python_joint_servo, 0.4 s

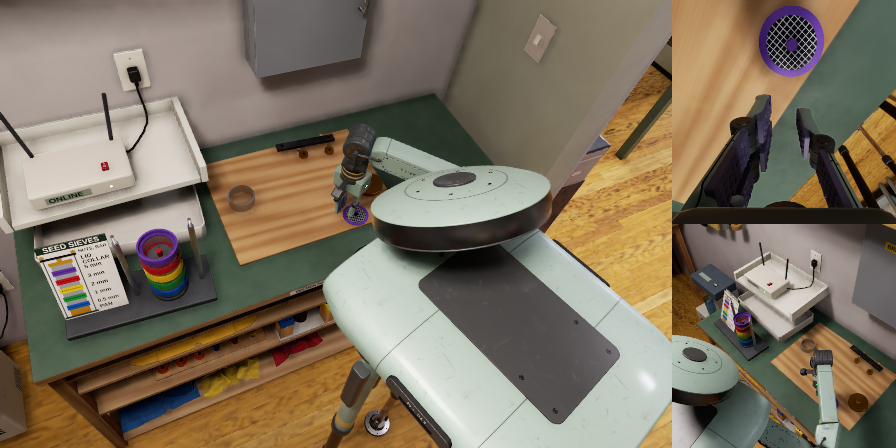R joints 100 97 -74 131 -74 97 -74, 515 -192 899, 0 1 -100, -96 -29 0, 23. Torso joints 618. Base. Camera -50 462 1975, 40 -44 -80, -64 -76 11
arm.servo_j([1.749, 1.692, -1.294, 2.278, -1.287, 1.692, -1.297])
arm.gripper.move(0.023)
torso.move(0.618)
base.move(0.000, 0.000, 0.000)

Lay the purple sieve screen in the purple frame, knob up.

arm.servo_j([1.800, 1.680, -1.395, 2.177, -1.380, 1.648, -1.454])
